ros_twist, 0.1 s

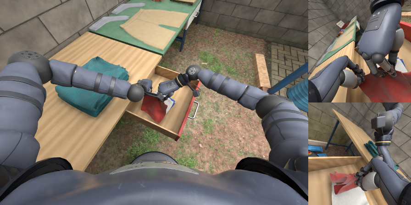R 460 -44 812, -6 23 -97, -23 94 24, 0, tips 14 36 125, 24 49 125, 6 52 126, -10 42 56, -22 42 51. L 513 31 813, 15 -3 -99, -96 23 -15, 0, tips 15 -36 125, 24 -50 126, 6 -50 126, -10 -42 56, -22 -42 51. Base. Head 0 60. Camera 117 0 1381, 50 0 -87, 0 -100 0

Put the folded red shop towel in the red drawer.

right_twist: {linear: {x: 0.035, y: -0.021, z: -0.029}, angular: {x: 0.00, y: 0.00, z: 0.00}}
right_gripper: {position: 0.000}
right_thumb: {thumb_x: 0.000, thumb_y: 0.000, thumb_z: 0.000}
right_index: {index_x: 0.000, index_y: 0.000, index_z: 0.000}
right_middle: {middle_x: 0.000, middle_y: 0.000, middle_z: 0.000}
right_ring: {ring_x: 0.000, ring_y: 0.000, ring_z: 0.000}
right_little: {little_x: 0.000, little_y: 0.000, little_z: 0.000}
left_twist: {linear: {x: 0.033, y: -0.027, z: -0.028}, angular: {x: 0.00, y: 0.08, z: 0.00}}
left_gripper: {position: 0.000}
left_thumb: {thumb_x: 0.000, thumb_y: 0.000, thumb_z: 0.000}
left_index: {index_x: 0.000, index_y: 0.000, index_z: 0.000}
left_middle: {middle_x: 0.000, middle_y: 0.000, middle_z: 0.000}
left_ring: {ring_x: 0.000, ring_y: 0.000, ring_z: 0.000}
left_little: {little_x: 0.000, little_y: 0.000, little_z: 0.000}
cmd_vel: {linear: {x: 0.000, y: 0.000}, angular: {z: 0.00}}
head: {pan: 0.00, tilt: 0.00}
